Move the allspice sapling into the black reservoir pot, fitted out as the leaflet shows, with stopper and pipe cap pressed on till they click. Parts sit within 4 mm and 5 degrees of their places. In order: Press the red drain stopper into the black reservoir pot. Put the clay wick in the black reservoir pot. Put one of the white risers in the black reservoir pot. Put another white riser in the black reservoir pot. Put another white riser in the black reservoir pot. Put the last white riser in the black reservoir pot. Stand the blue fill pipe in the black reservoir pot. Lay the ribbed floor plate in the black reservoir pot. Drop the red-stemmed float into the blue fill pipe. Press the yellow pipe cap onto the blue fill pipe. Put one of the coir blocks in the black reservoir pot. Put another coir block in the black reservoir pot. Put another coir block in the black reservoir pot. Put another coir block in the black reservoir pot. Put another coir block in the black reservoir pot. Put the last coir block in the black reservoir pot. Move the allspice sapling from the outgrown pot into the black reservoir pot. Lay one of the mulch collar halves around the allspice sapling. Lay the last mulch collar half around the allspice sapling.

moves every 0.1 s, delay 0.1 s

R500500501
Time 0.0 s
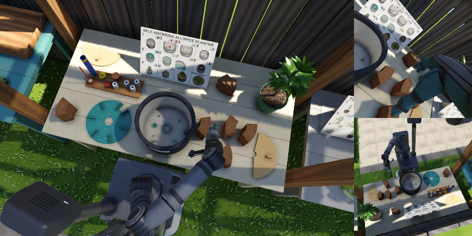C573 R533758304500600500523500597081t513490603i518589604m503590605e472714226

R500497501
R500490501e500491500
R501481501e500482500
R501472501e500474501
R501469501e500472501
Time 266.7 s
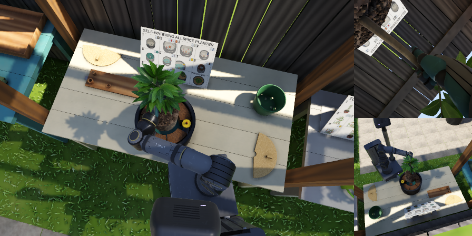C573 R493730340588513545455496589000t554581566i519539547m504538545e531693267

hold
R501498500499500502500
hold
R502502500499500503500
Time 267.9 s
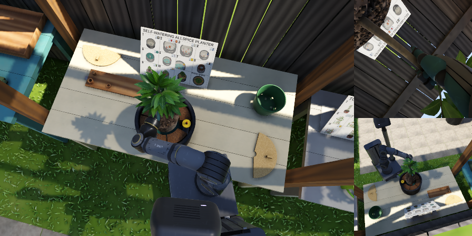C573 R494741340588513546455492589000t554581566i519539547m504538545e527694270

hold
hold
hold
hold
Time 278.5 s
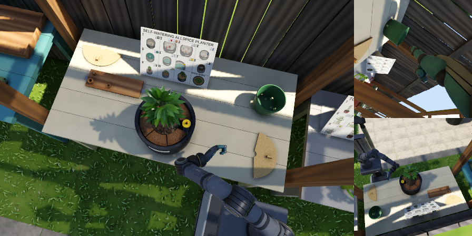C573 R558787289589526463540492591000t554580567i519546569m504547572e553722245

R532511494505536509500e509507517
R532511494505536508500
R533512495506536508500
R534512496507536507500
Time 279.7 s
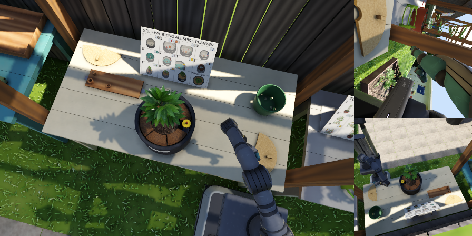C573 R588801285494556417599495489000t554580567i519546569m504547572e573726264

R534512503509536499500
R534512504509536497500
R533512505509535496500e534505511
R532513506509535495500e536505509
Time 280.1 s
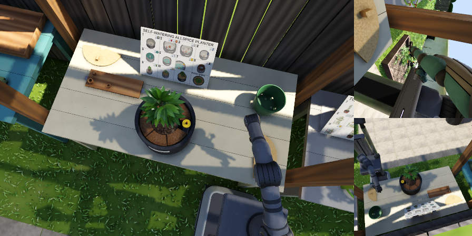C573 R598805287464564433586496450000t554580567i519546569m504547572e583728268

R532513507508535495500
R532512508508536494500
R531512508507536494500
R530512508506536493500
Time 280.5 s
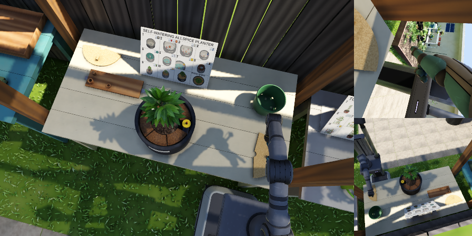C573 R607810291446573458559497419000t554580567i519546569m504547572e594730270

R529512508505536492500
R529512509505536491500
R528513508504536491500
R528516508503535491500
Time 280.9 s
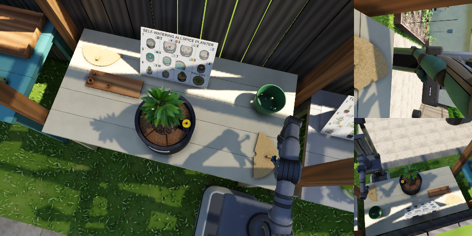C573 R617815295441580486521498402000t554580567i519546569m504547572e603732271

R527527508502534491500
R525537508501532491500
R518541506501523494500
R510537503501513496500
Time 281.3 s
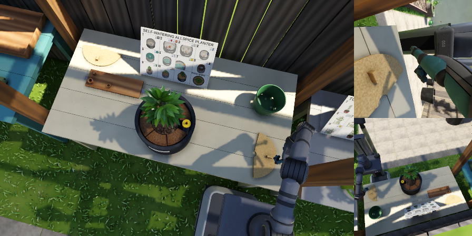C573 R625825298448585508484499401000t554580567i519546569m504547572e611738272

R504525501500505499500
R501513500
hold
hold
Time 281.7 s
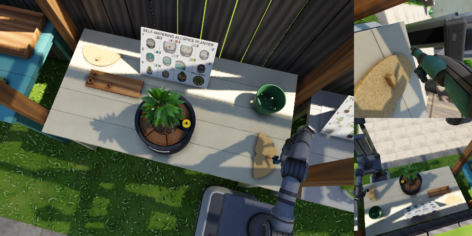C573 R626832299449586510480500402000t554580567i519546569m504547572e612743273

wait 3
Rt502498501i500499503
Rt509483512i499502519m500502508
Rt505456528i499516533m500512522
Rt483432536i500538532m499530531
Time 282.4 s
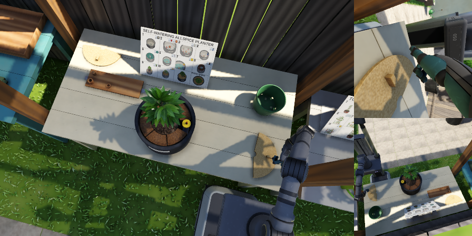C573 R626832299449586510480500402000t560572573i519546580m504548577e612743273

Rt454425526i499540517m499535525
Rt454447513m499529511
Rt468470500i499510497m500516501
Rm500509499
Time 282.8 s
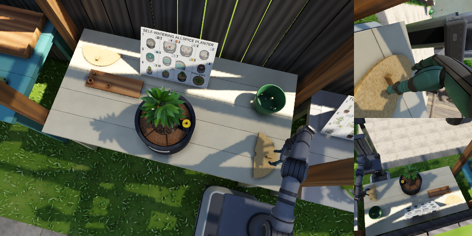C573 R626832299449586510480500402075t522497606i518587605m503583606e612743273

Rt494495498m500505500
hold
hold
hold
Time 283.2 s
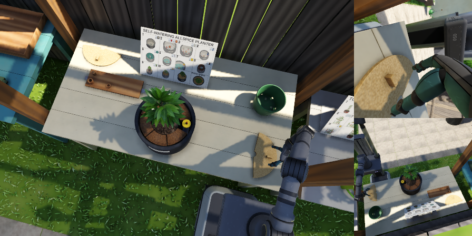C573 R626832299449586510480500402081t513490603i517585605m503590605e612743273

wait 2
R502511500t500507501i501500500m500498500
R504521500t500513502i500494500m500492500
R504528500t500516501i500490500m500488500
R502526499501500499500t500507500i500499499m500495500
R501518499t500504500i500499499m500495500
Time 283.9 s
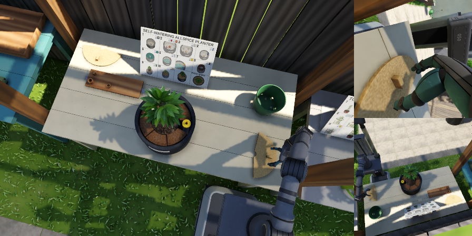C573 R627838299449586510480499402064t513503605i517577606m503581605e614749273

R500510499t500506500i500497500m500495500
R501504500500500500500i500495500m500495500
R500501500i500495500m500495500
Rt500504500i500496500m500495500
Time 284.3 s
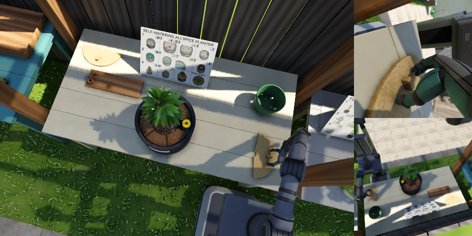C573 R627842298450586510480500402055t513508605i517576605m503576605e614750273

Rt500504500i501495500m500495500
Rt500504500i501495500m500495500
Rt500503500i501495500m500495500
Rt500503500i500495500m500495500
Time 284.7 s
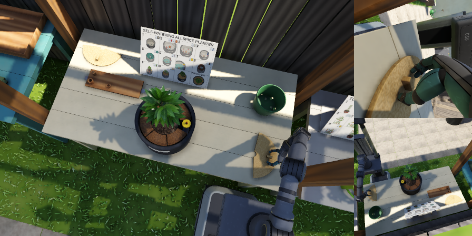C573 R627842298450586510480500402046t513513605i518572605m504570605e614750274

Rt500503500i500495500m500495500
Rt500503500i500495500m500495500
Rt500503500i500495500m500495500
Rt500503500i500495500m500495500
